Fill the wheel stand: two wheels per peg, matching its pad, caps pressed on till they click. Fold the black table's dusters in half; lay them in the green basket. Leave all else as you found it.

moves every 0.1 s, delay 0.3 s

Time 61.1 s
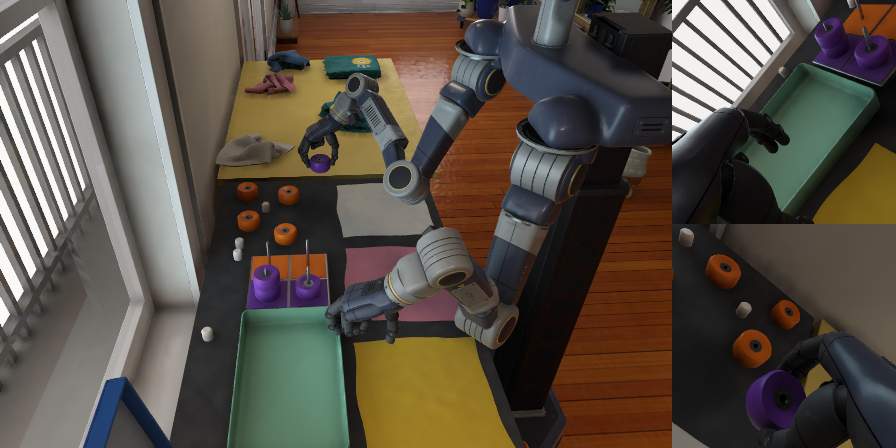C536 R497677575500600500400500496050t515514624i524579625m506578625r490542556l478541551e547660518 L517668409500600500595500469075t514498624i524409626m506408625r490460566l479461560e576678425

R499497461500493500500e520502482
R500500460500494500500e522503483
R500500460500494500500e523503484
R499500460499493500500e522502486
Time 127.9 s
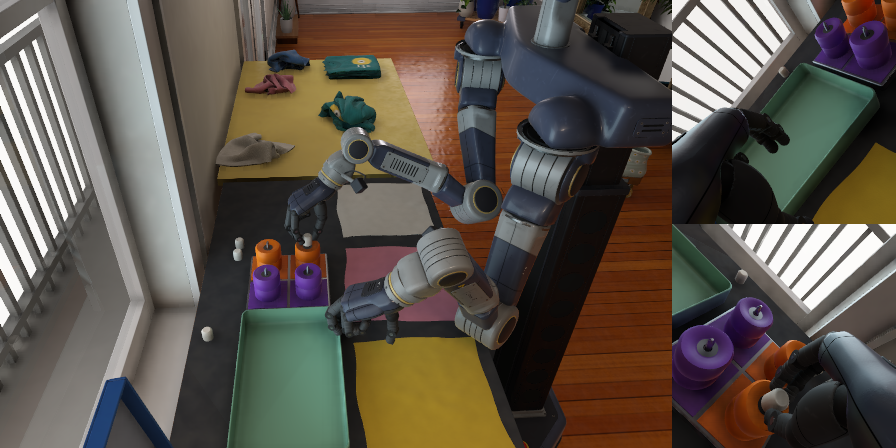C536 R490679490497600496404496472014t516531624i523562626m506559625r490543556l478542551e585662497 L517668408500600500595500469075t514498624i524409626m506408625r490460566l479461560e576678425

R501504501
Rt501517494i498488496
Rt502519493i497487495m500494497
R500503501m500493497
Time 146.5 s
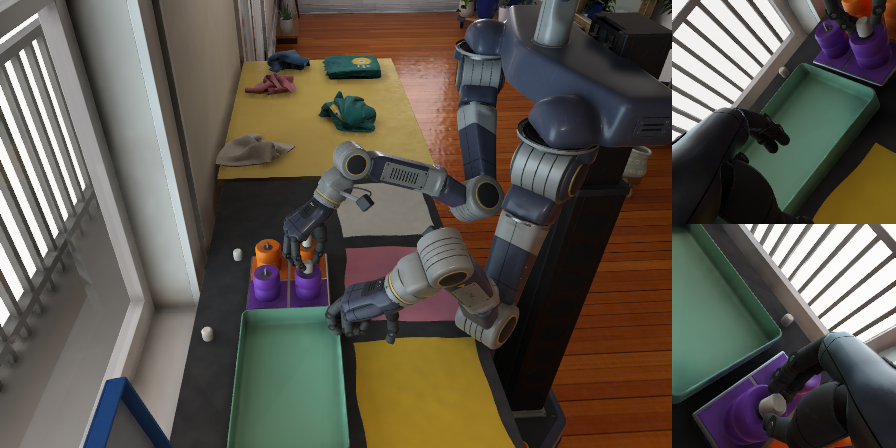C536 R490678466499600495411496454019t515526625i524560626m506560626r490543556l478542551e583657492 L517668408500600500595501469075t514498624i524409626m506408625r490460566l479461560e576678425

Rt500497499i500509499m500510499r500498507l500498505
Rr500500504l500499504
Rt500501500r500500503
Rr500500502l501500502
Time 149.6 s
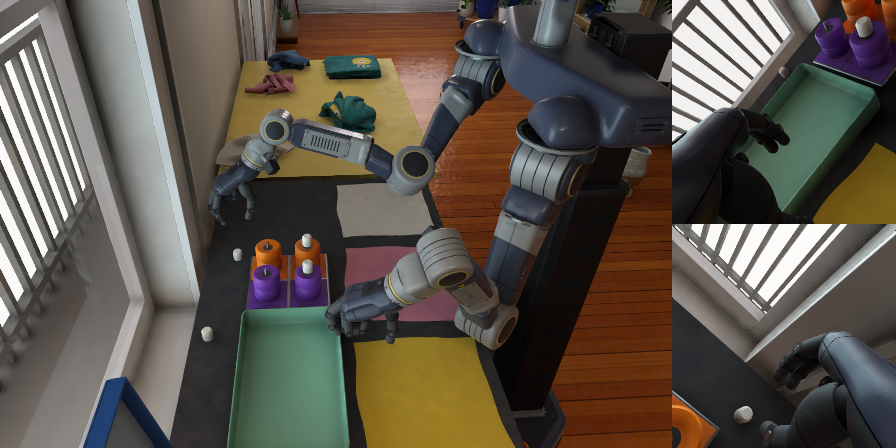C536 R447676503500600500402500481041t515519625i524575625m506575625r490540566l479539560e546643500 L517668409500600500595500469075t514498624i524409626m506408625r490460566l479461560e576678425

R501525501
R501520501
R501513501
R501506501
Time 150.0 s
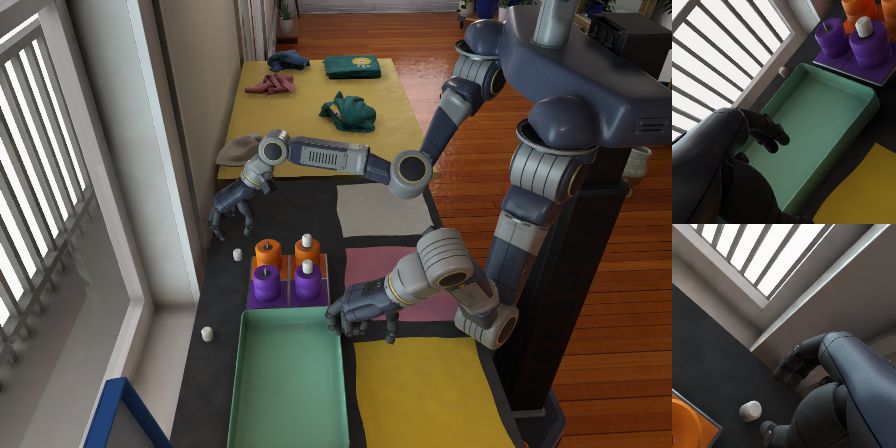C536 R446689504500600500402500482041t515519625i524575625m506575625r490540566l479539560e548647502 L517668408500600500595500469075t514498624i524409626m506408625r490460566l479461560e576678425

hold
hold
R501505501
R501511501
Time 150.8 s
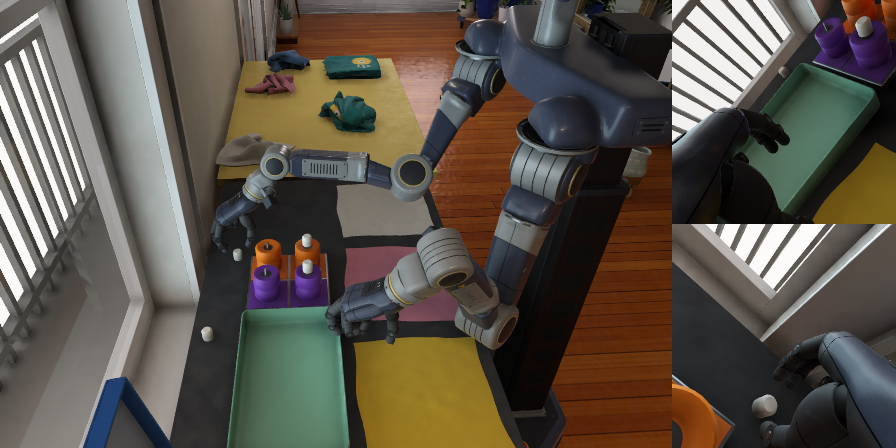C536 R446697504500600500402500482041t515519625i524575625m506575625r490540566l479539560e548650504 L517668408500600500595500469075t514498624i524409626m506408625r490460566l479461560e576678425

R501505501
hold
hold
R501500500
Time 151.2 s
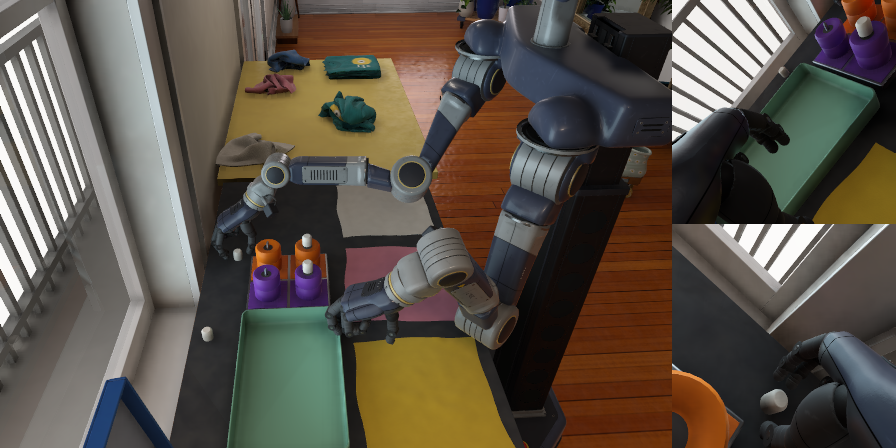C536 R446702504500600500402500482041t515519625i524575625m506575625r490540566l479539560e548652505 L517668408500600500595500469075t514498624i524409626m506408625r490460566l479461560e576678425

hold
Rt500505500i499496500m500496500
Rm500495500
Rt500505500i500496500
Rt500505500i500496500m500495500
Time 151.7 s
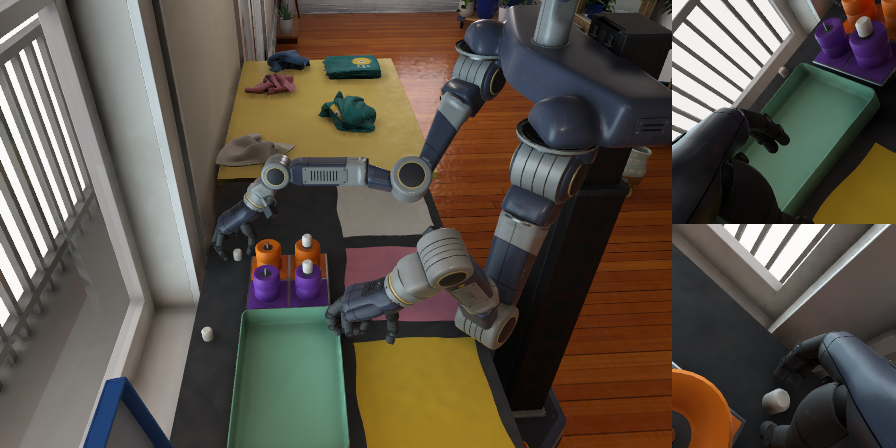C536 R446702504500600500402500482041t515519625i524575625m506575625r490540566l479539560e549652505 L517668408500600500595500469075t514498624i524409626m506408625r490460566l479461560e576678425

Rt500504500i500496500m500495500
Rt500505500i500496500m500495500
Rt500505500i500496500m500495500
Rt500505500i500496500m500495500
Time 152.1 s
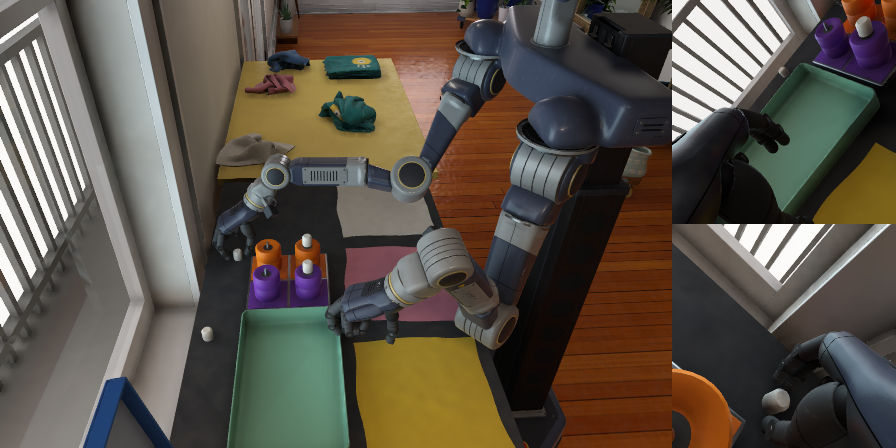C536 R446702504500600500402500482028t515525625i524569625m506568625r490540566l479539560e549652505 L517668408500600500595500469075t514498624i524409626m506408625r490460566l479461560e576678425

Rt499505500i500496500m500495500
Rt499502500i500496500m500495500
Rt500503499i500499500m500499500
Rt501510497i499497499m500497498r500500498l500501498
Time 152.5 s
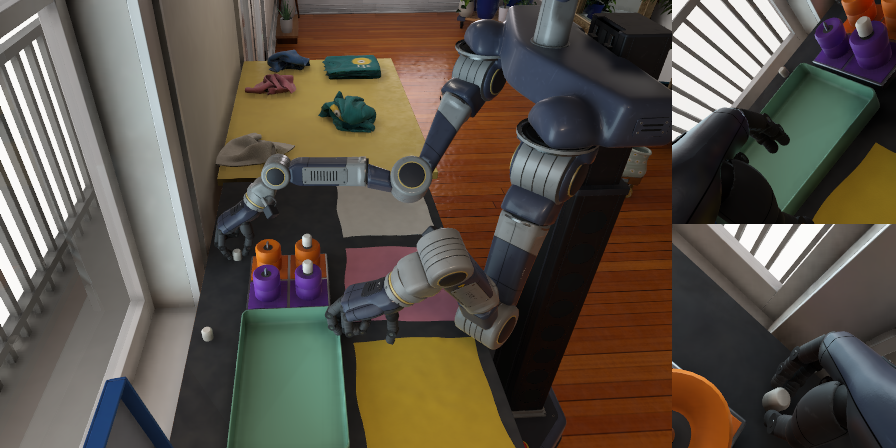C536 R446702504500600500402500482018t516530625i524564625m506562625r490540566l479539560e549652505 L517668408500600500595500469075t514498624i524409626m506408625r490460566l479461560e576678425

Rt502517494i499495498m500494496r500500497l501500497
Rt502518494i499493497m500492496l501500497
Ri499491498r500500497l501501497
Rr500500497l501500497
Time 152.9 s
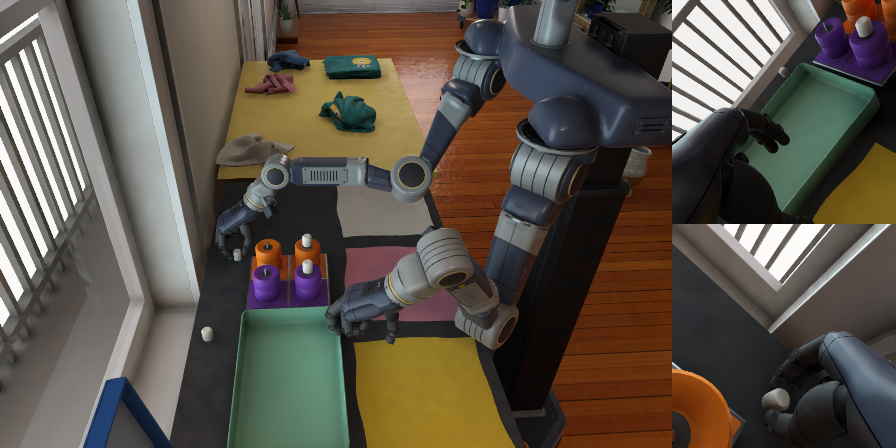C536 R446702504500600500402500482015t515532624i524563625m506561625r490540565l479539559e549652505 L517668408500600500595500469075t514498624i524409626m506408625r490460566l479461560e576678425

Ri498491498m499492497l500500498
Rr500500497l500500498
hold
R501498501i499491497r500501497l500501498
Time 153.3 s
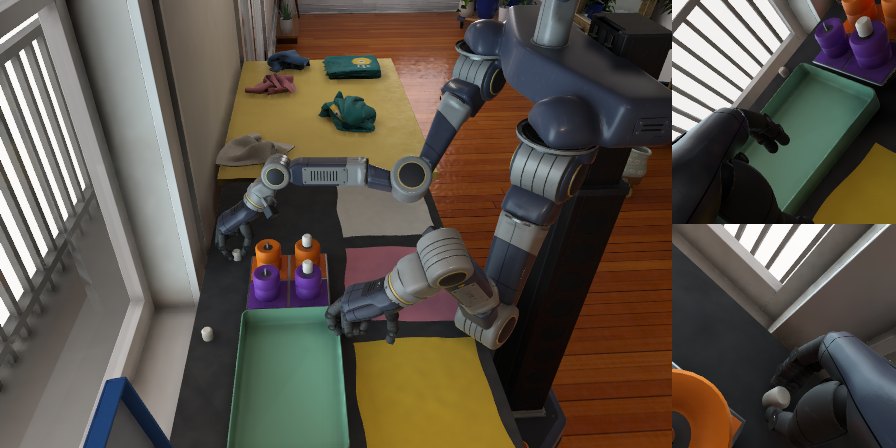C536 R446702504500600500402500482014t516533624i524563626m507561625r490540561l479539555e549652505 L517668408500600500595500469075t514498624i524409626m506408625r490460566l479461560e576678425

R501493501
R501486501
R501477501t501516495r500501499l500501499
R501470501e496488492
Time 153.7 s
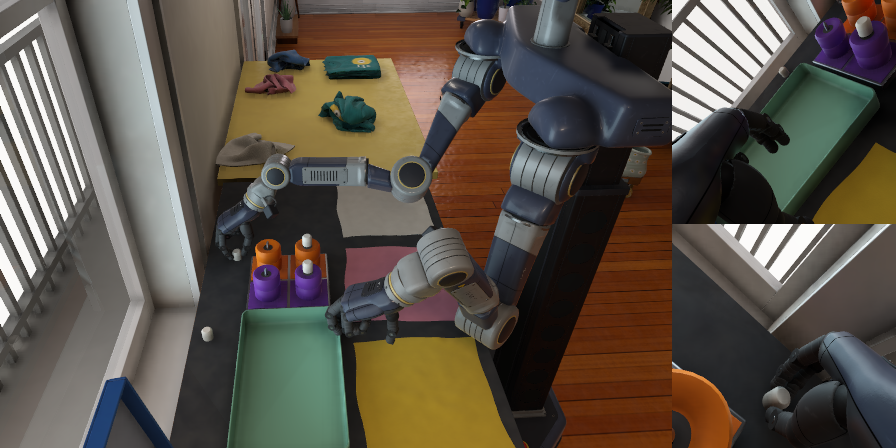C536 R446701504500600500402500482014t516533624i524563626m506561625r490541558l479540553e549652505 L517668408500600500595500469075t514498624i524409626m506408625r490460566l479461560e576678425

R501465501e495485491
R501463501r500501499l500501499
R503462500
R506464498
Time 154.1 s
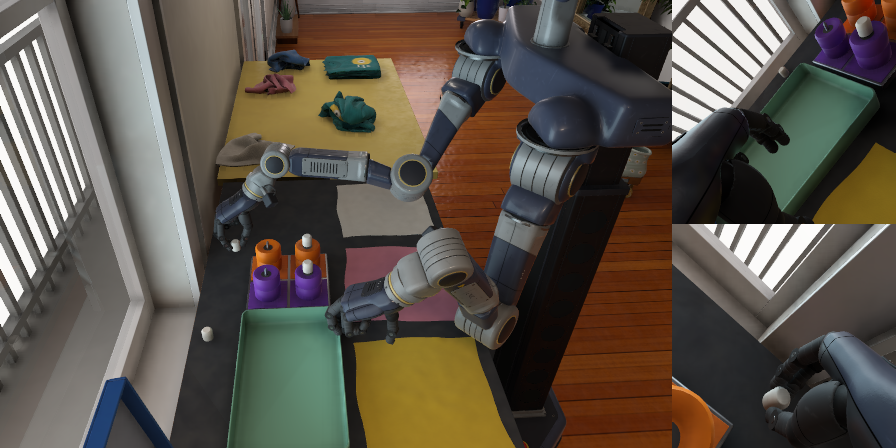C536 R446691504500600500402500482014t515533624i524563625m506561625r490542557l478541552e548647502 L517668408500600500595500469075t514498624i524409626m506408625r490460566l479461560e576678425

R515473491500498500500
R525484485500496500500
R531495481500496499500e523506487
R532502480500496499500e526508489
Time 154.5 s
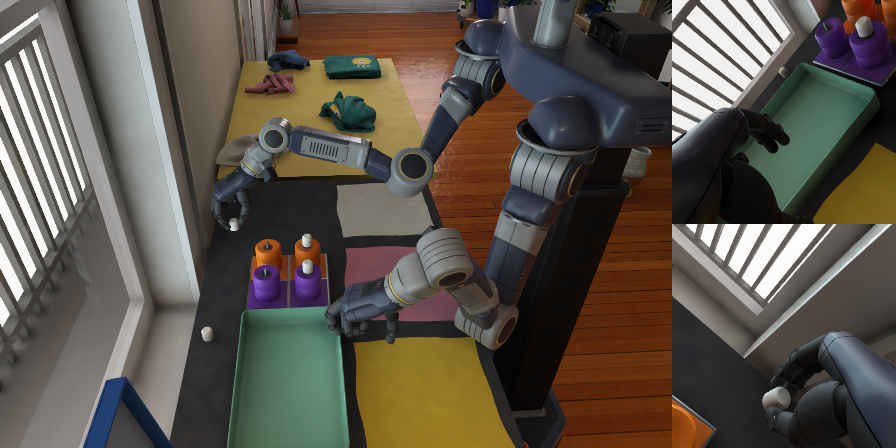C536 R448675503500600500402500481014t515533624i524563625m506561625r490542556l478542551e548643498 L517668409500600500595500469075t514498624i524409626m506408625r490460566l479461560e576678425

R529504482500496500500e524509492
R525504485500497500500
R519503490500498499500
R513501494500498499500
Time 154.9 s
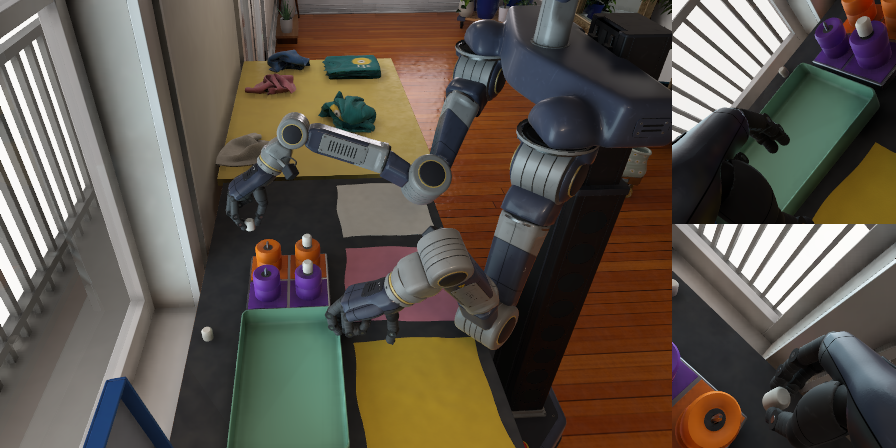C536 R461673494500600500403500475014t515533624i524563625m506561625r490542556l478542551e559647493 L517668408500600500595500469075t514498624i524409626m506408625r490460566l479461560e576678425

R507500497500499500500
hold
hold
hold
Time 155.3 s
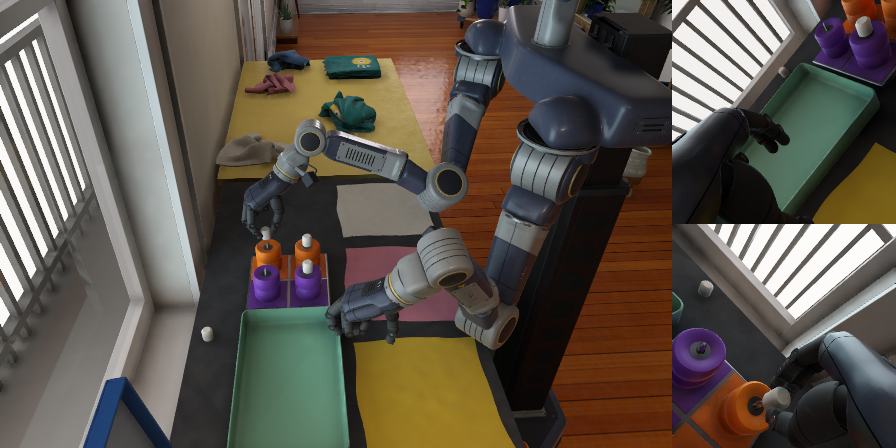C536 R468675489500600500404500472014t515533624i524563625m506561625r490542556l478542551e564650492 L517668409500600500595500469075t514498624i524409626m506408625r490460566l479461560e576678425

R501500501499500500500t502523491i498487495m500489495r499501500
R501501501498500501500t503526490i498486495m500488495
R500502501t503527489m499487494
R500502501499500501500
R501502501498500502500i497486495
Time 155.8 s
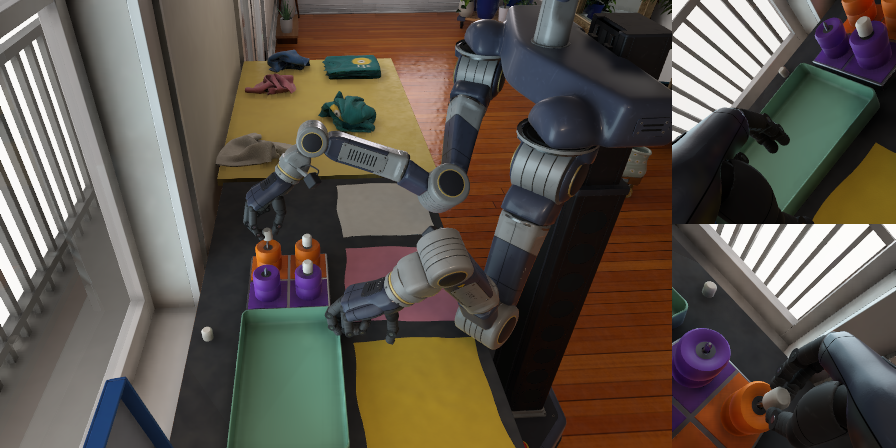C536 R468675489500600499404499472013t515533624i524562625m506560625r490543556l478542551e565650492 L517668408500600500595500469075t514498624i524409626m506408625r490460566l479461560e576678425

R501502501
R501503500
R501504500
R501505501
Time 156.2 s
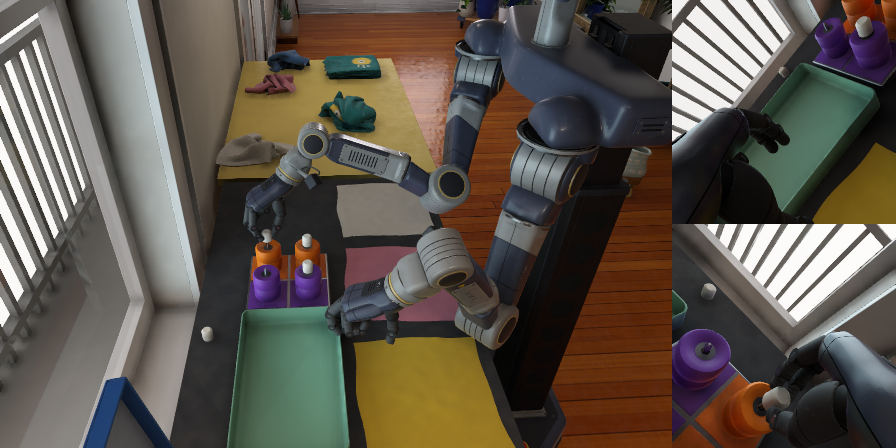C536 R467676489497600497404497472012t515534624i524563625m505559625r489543556l478542551e566651493 L517668408500600500595500469075t514498624i524409626m506408625r490460566l479461560e576678425

R501506501
R501505501
R501504501
R501503501
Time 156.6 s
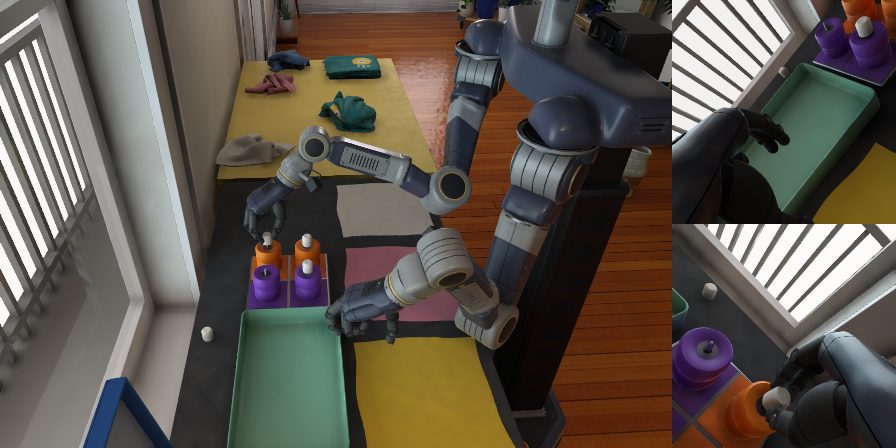C536 R467678489497600497404497472012t515534624i523563625m505559625r489543556l478542551e566652494 L517668408500600500595500469075t514498624i524409626m506408625r490460566l479461560e576678425

R501503501
R501504501i498485494m501489495
R501505501
R501506501
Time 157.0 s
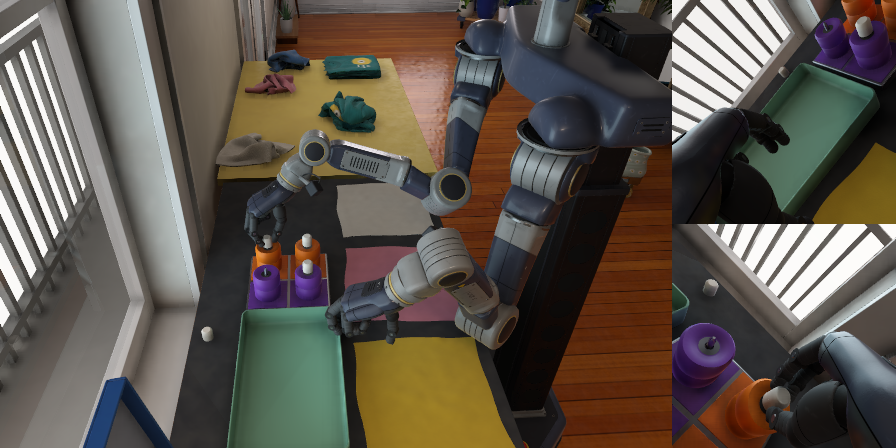C536 R467680489497600497404496472012t515534624i523563625m505559624r489543556l478542551e566653494 L517668409500600500595500469075t514498624i524409626m506408625r490460566l479461560e576678425

R501507500
hold
hold
hold
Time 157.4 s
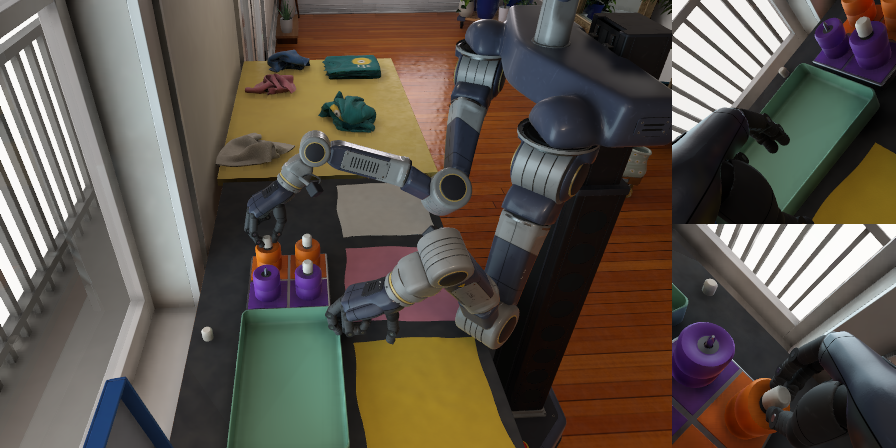C536 R467680489497600497404496472012t515534624i524562625m506559624r489543556l478542551e566653494 L517668409500600500595501469075t514498624i524409626m506408625r490460566l479461560e576678425

R502504500t502521492i497488496m499492497r500500499
R502501500t501517494i498490497m500494498
R501499500t501514495i498491497m500495498
R501498500t501512497i498492498m500496499
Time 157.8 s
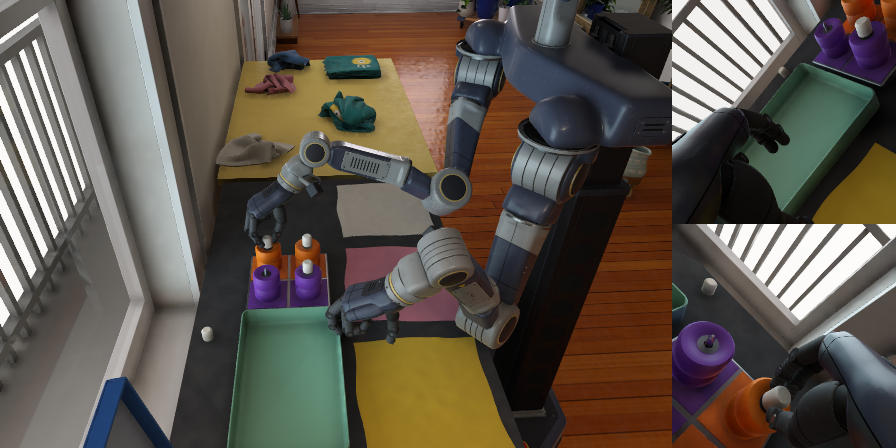C536 R467680489497600497404496473012t515534624i524562625m506559624r490543556l478542551e566654494 L517668409500600500595501469075t514498624i524409626m506408625r490460566l479461560e576678425

R501496500t501511497i498493498m500497499
R501494500t501511497
Rt501510497
Ri499493498m500497499
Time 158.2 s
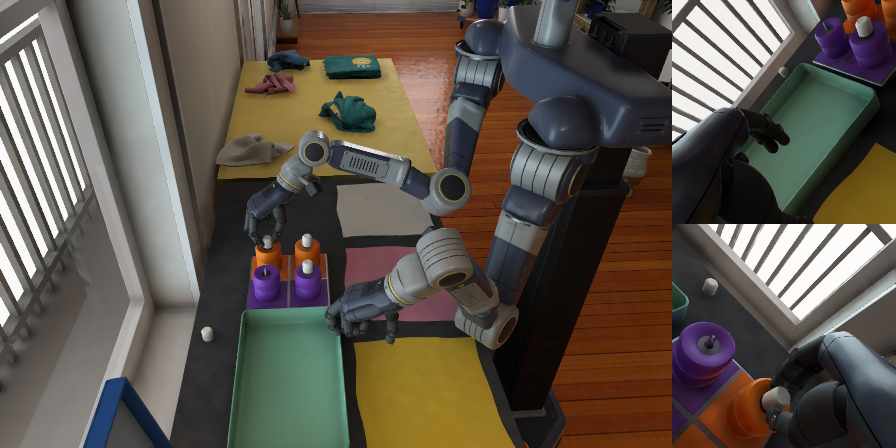C536 R467680489497600497404497472014t515533624i524563625m506560625r490543556l478542551e566653494 L517668409500600500595500469075t514498624i524409626m506408625r490460566l479461560e576678425

Rt501509498
Rm500498499
Rt501507498i499495498
Rt500503499i500499499m500499499
Rt500500499i500501500m500501500
R502497501t500498499i500503500m500502500
Rt500497500i500504500m500503500
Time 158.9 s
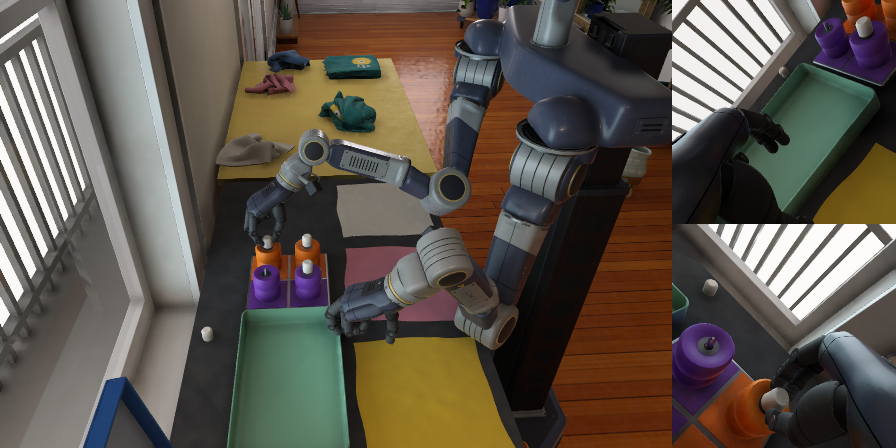C536 R467679489497600497404497472015t515532625i524563625m506560625r490543556l478542551e566653494 L517668408500600500595500469075t514498624i524409626m506408625r490460566l479461560e576678425

Rt500496500i500505500m500504500
Rt500489500i500511500m500514499r500498504l501498504
Rt500491500i500507500m500512500r500499504l500499503
Rm500507500r500498507l501498506
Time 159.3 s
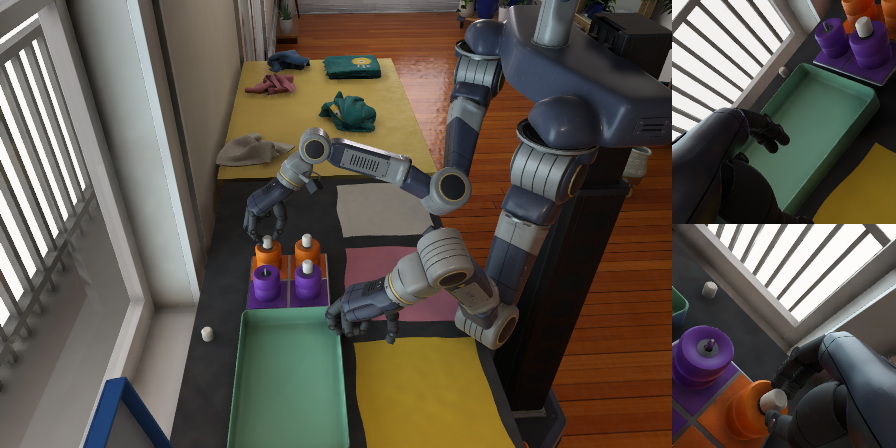C536 R467678489497600497404496472021t515529624i524566625m506563626r490543556l478542551e566653494 L517668408500600500595500469075t514498624i524409626m506408625r490460566l479461560e576678425

Rl500499503
Rr500500504l500500502
Rr500500502l500500502
Rr500500502
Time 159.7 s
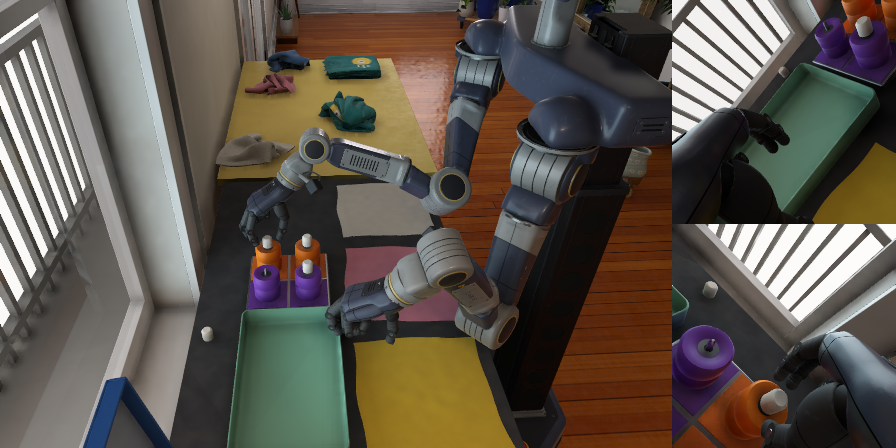C536 R467679489497600497404496472040t515520624i524574625m506575625r490541562l478540555e566653494 L517668408500600500595500469075t514498624i524409626m506408625r490460566l479461560e576678425

Rr500500502
Rl501500501
R501499501r500500501l501500501 L500499501t501495500i500504500m500504500
R501495501 L495500503t501487500i500511500m500512500
R500489501l500499501 L489500506i500511500m500512500
R500483501501500499500e494489494 L481500509500499500500t500488500i500511500m500512500
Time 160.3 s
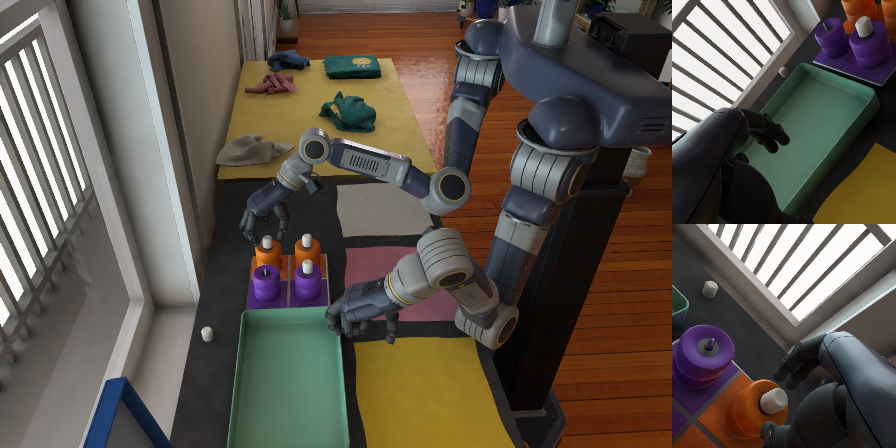C536 R467679489497600497404497472040t515519624i524574625m506574625r490541566l478540558e566653494 L517668408500600500595500469074t514498624i524409626m506409625r490460566l479461560e576678425

R501480501502500498500e493486493 L474501511t500498500i500501500m500501500
R502479502e494488494 L468501514500499500500t500493499i500503499m500503499r500500498l500499498
R504480506501501499500 L464501515500498500500t500498500i500504500m500503500r500499500l501500500
R508484511501502499500 L462502516t500501500i500501500m500501500r500500501
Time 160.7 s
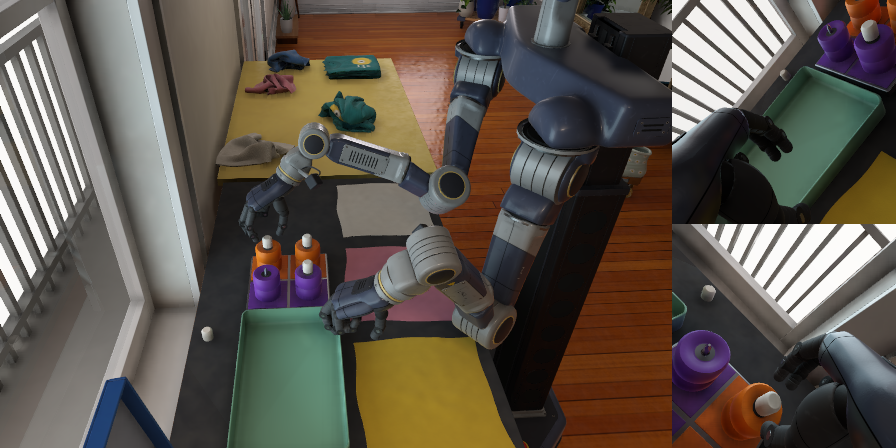C536 R467673489498600498404498472040t515519624i524574625m506574625r490540566l478539559e564649492 L510669411500600500595500470047t515484624i524422626m506423626r490460566l479461560e573677424

R512489515501502499500 L461501516499499501500t500495500i500504500m500504500r500500499l501500500
R515495519501502500500 L461501516499498501500t500499500i500502500m500501500r500501500l500500501
R517498521500503500500 L462501516t500494499i500503499m500503499r500500499l500500499
R520499524500503500500 L462501517500499501500t500501500i500500501m500499500r500500501l500500501
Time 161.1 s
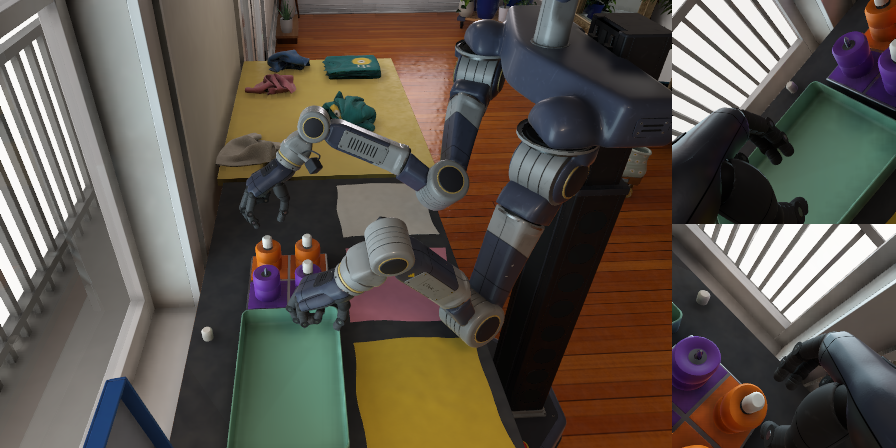C536 R470666492500600499403500474040t515519624i524574625m506574625r490540566l478539560e564647490 L494670418501600500596499471044t515482624i524424625m506424625r490460566l479461559e565674424

R521500527500503500500 L461501516500498501500i500499500m500499500
R522500528500504499500e509507502 L461502516500498501500
R522499529500504499500e508505501 L461502516
R522499529500504500500 L461501516500498501500
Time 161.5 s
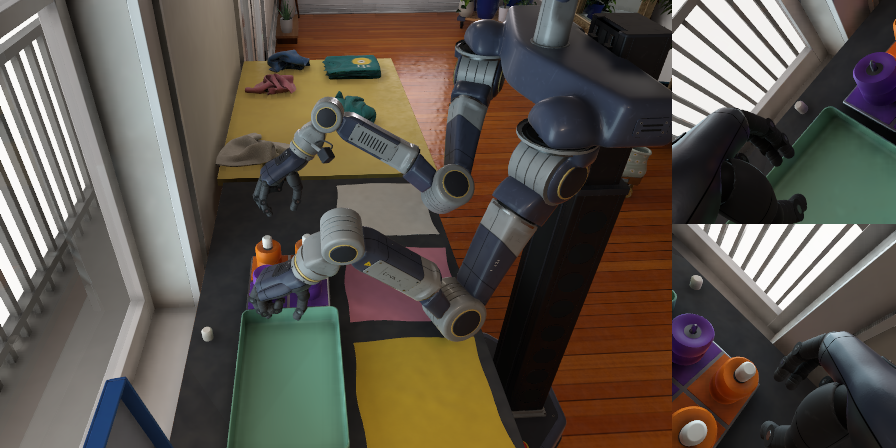C536 R478665501499600500402499478040t515519624i524574625m506574625r490540566l478539560e568651492 L476671425501600500596499473038t515479624i524426626m506426625r490460566l479461559e556669424

R522500529500504500500 L461501516
R522500529500504499500 L461501516500498501500
R522499529500504499500 L462503515
R523500529500504500500 L466509514
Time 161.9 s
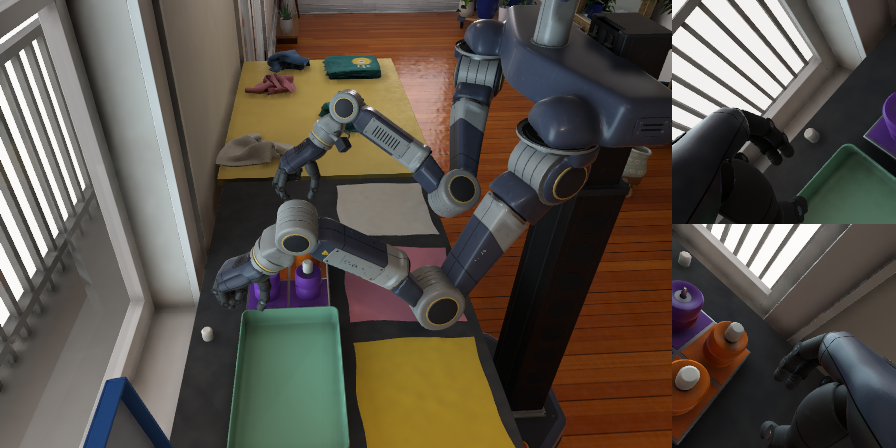C536 R487665513499600500401499484040t515519624i524574625m506574625r490540566l478539560e572655493 L459672432501600500597499476040t515480624i524425625m506425625r490460566l479461560e546662426

R522500528500504500500e502505503 L471516512500499501500
R521500527500503499500e500503502 L481524508
R520499525500503499500e498503504 L491529504
R517499521501503500500e498504504 L498530501
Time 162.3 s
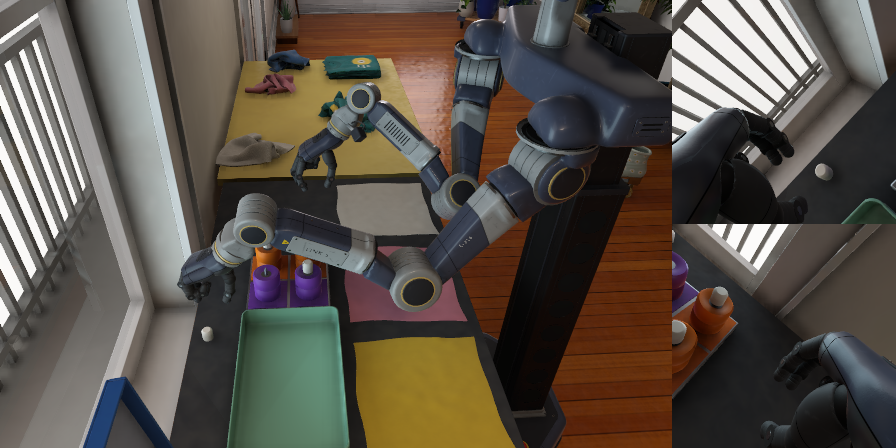C536 R497665526499600500400499491040t515519624i524574625m506574625r490540566l478539560e574658495 L443675439501600500597499477040t515480624i524425625m506425625r490460566l479461560e537654430

R514500517500503500500e497503503 L501528501
R510500513e497501502 L501521500
R507500509500501499500 L501514500
R504500505 L502506501
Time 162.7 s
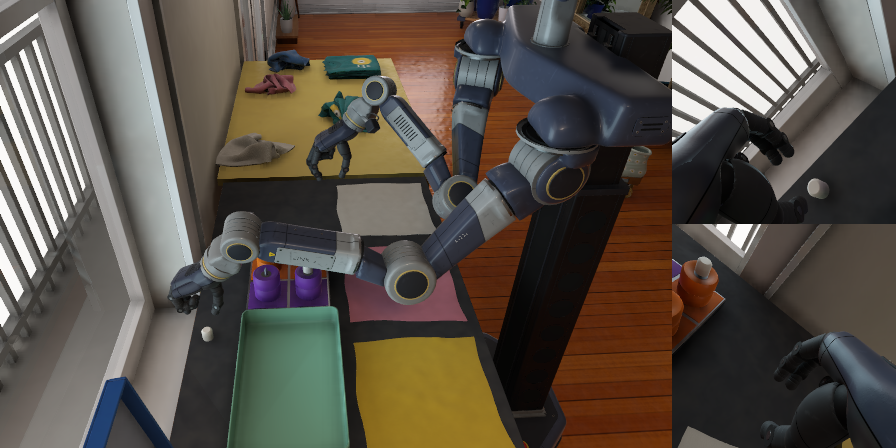C536 R505665535499600500400499495040t515519624i524574625m506574625r490540566l478539560e574660497 L438688440501600500598499478040t515480624i524425625m506425625r490460566l479461560e538656431

hold
hold
L501499500
L501500500
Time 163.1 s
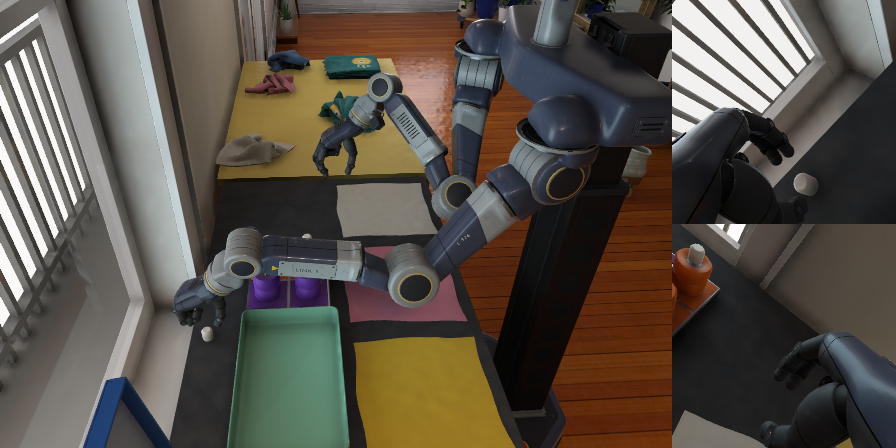C536 R507665539500600500400500497040t515519624i524574625m506574625r490540566l478539560e573660498 L439693440500600501598500478040t515480624i524425625m506425625r490460566l479461560e540657432

L501504500
L501509500
L501513500
L500514500
L501513500
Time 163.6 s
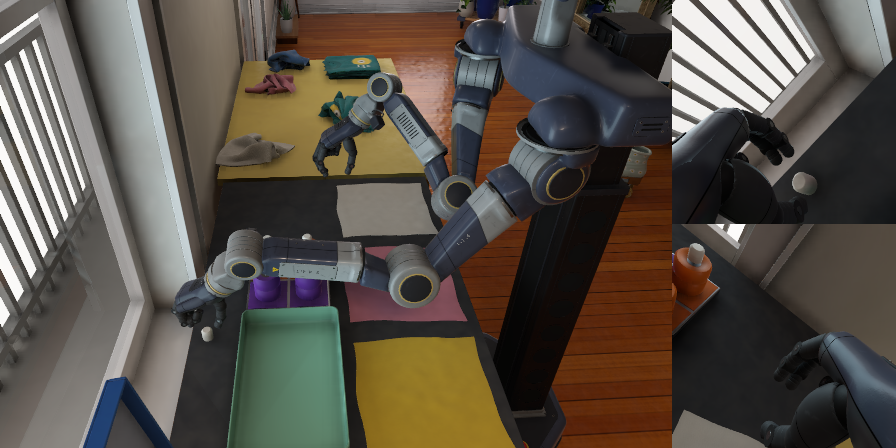C536 R507665538500600500400500497040t515519624i524574625m506574625r490540566l478539560e573660498 L439696440500600500598500478040t515480624i524425625m506425625r490460566l479461560e540657432

L501510500
hold
L501500501
hold
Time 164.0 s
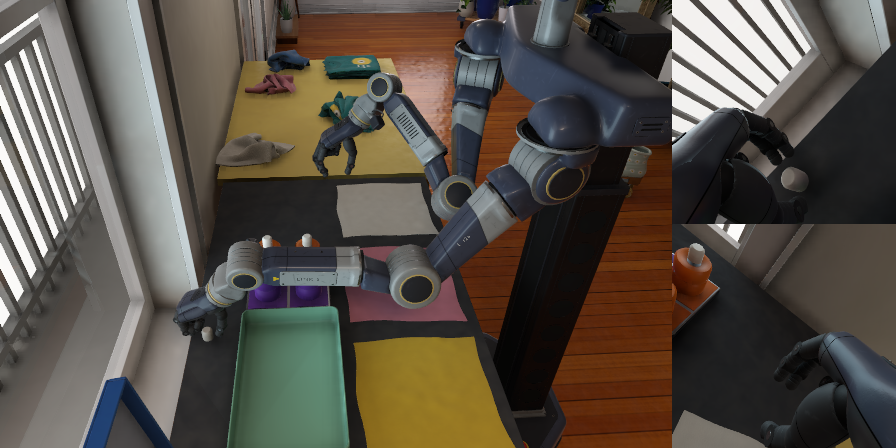C536 R507665538500600500400500497040t515519624i524574625m506574625r490540566l478539560e573660498 L438702440500600501598500478040t515480624i524425625m506425625r490460566l479461560e540658432

hold
Lt500496500i500504500m500504500
L501499500
Li500504500m500505500
Lt500497500i500504500m500505500
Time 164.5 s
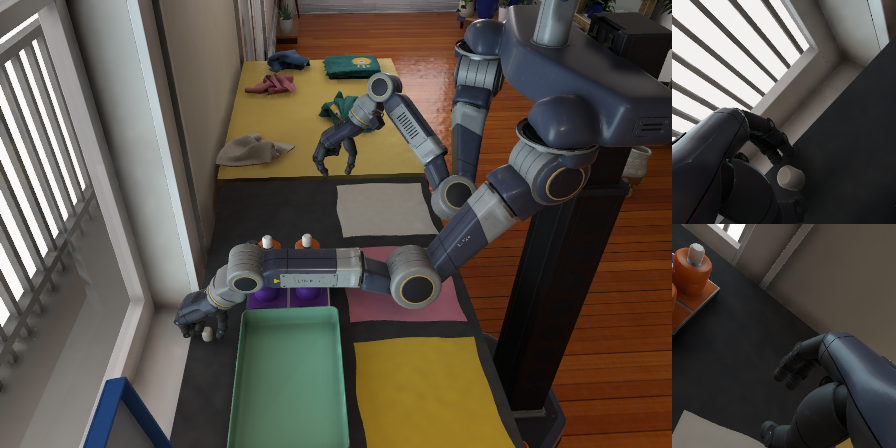C536 R507665538500600500400500497040t515519624i524574625m506574625r490540566l478539560e573660498 L438702440500600501598500478039t515479624i524426625m506426625r490460566l479461560e540658432

Lt500497500i500504500
Li500504500m500505500
Lt500497500i500504500m500505500
Lt499497500i500504500
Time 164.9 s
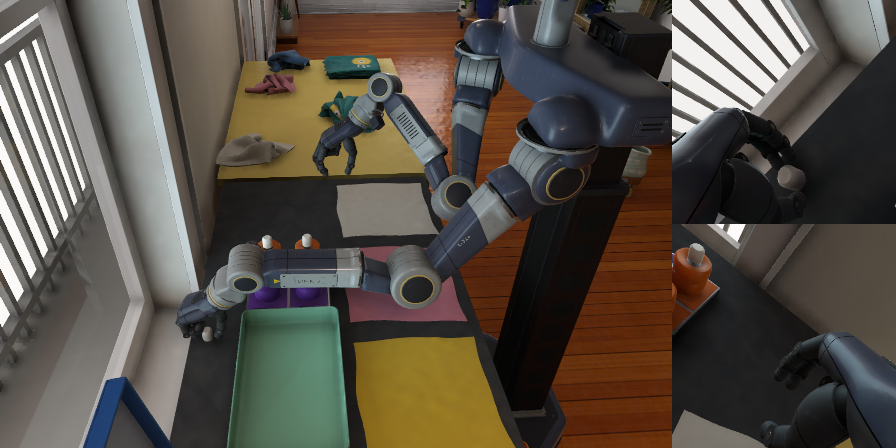C536 R507665538500600500400500497040t515519624i524574625m506574625r490540566l478539560e573660498 L438702440500600501598500478028t515475624i524432625m506432625r490460566l479461560e540658432

Lt499497500i500504500m500505500
Lt500497500i500504500m500505500
Lt500496500i500504500m500505500
Lt500501500i500505500m500499500
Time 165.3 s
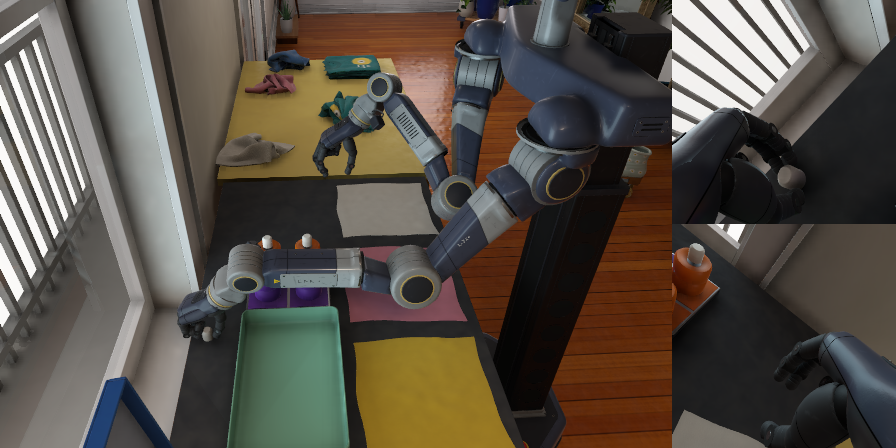C536 R507665538500600500400500497040t515519624i524574625m506574625r490540566l478539560e573660498 L438702440500600500598500478020t515472624i524437625m506438625r490460566l479461560e540658432

Lt500499500i500501500m500501500
Lt501492498i499502499m500504498r500500499l500500499
Lt502485496i499504498m500507497r500500497l500500497
Lt501489497i499504498m500505498l501500497
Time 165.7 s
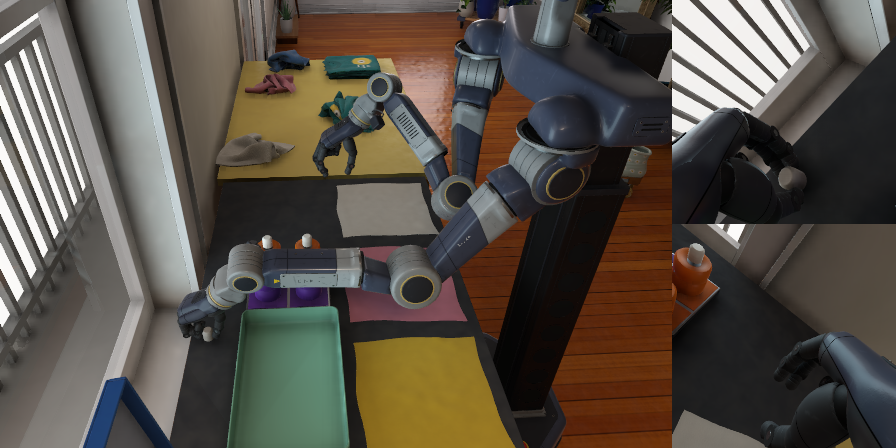C536 R507665538500600500400500497040t515519624i524574625m506574625r490540566l478539560e573660498 L438702440500600501598500478018t515472625i524440626m506439625r490460566l479461560e540658432

Lt501489497i499505498m500505498r500500497
Lr500500497l501499497
Lt501489497m499506498r500500497
Li499506499r500500497l500500498
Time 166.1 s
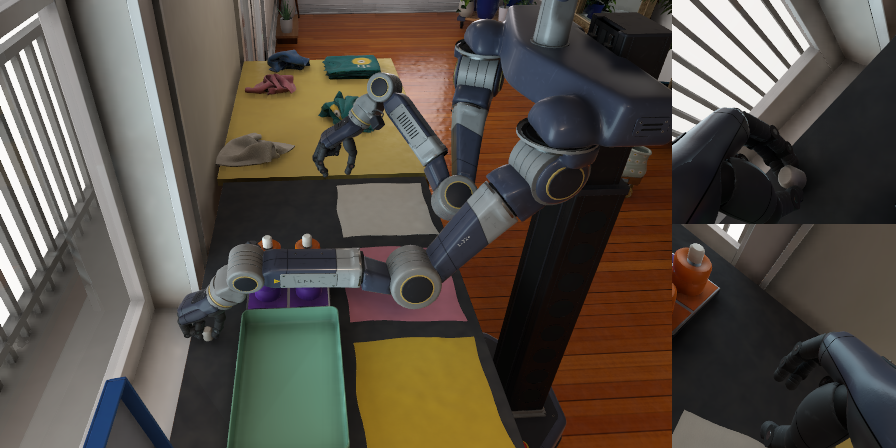C536 R507665538500600500400500497040t515519624i524574625m506574625r490540566l478539560e573660498 L438702440500600500598500478015t515470624i524439625m506441625r490460563l479461557e540658432

Lt501488497r500500497l500500498
L501498501
L501493500i499506498r500499497l500500498
L501487500
